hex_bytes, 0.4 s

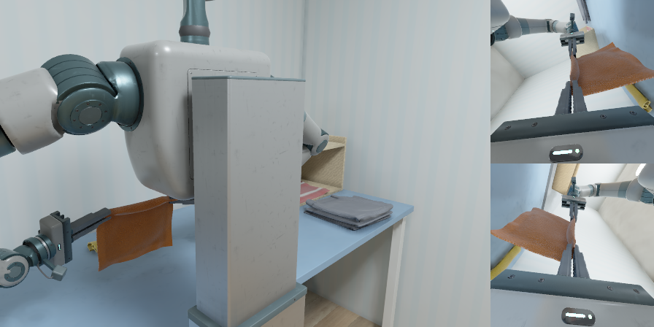R -226 344 1037, -88 -11 -46, 22 -96 -19, 5. L -380 344 885, 48 -14 87, -17 96 24, 5. Base. Camera 563, 0 22 98, 100 -1 0

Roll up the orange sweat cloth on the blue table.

7F58067E0800800800F6F7F07FA7DC800800800F70800800800
